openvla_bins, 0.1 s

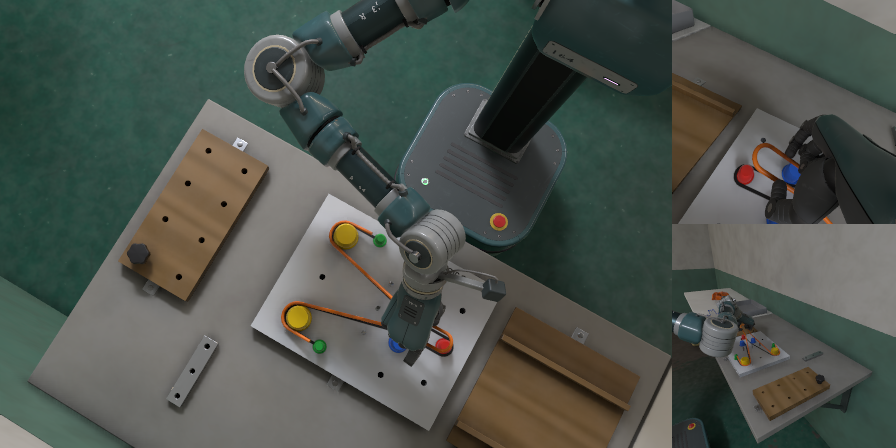R 147 178 1077, 28 30 91, -49 86 -13, 17, tips 17 24 107, 17 68 108, 6 45 63, -10 42 56, -22 42 51. Base. Camera 1184, 0 -18 -98

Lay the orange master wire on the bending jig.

130 130 134 132 122 129 4 128 128 128 128 128 128 128 128 128 128 128 128 128 128 128 128 128 128
